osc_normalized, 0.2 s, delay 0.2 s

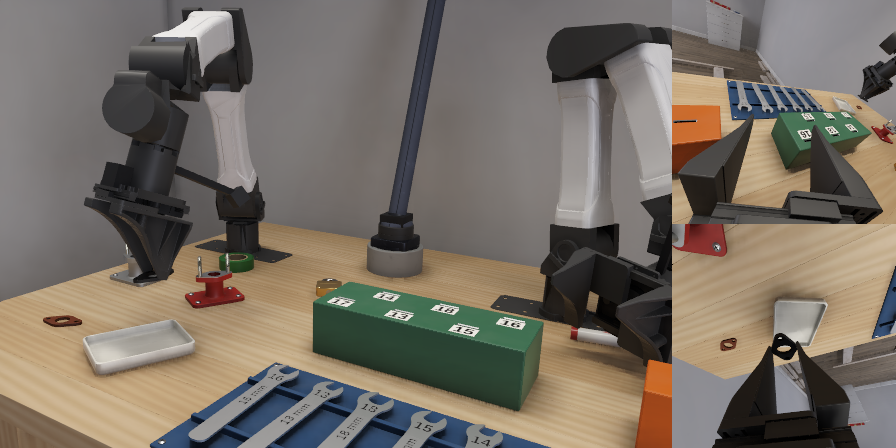R 429 -133 92, 34 -5 -94, 18 98 1, 32. L 284 353 114, 88 -46 -15, -44 -89 14, 75. Camera 916 414 319, -84 -49 -23, -51 86 2

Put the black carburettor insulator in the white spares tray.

[0.058, 0.018, -0.126, -0.010, 0.016, 0.089, 0.17, 0.000, 0.000, 0.000, 0.000, 0.000, 0.000, -1.00]
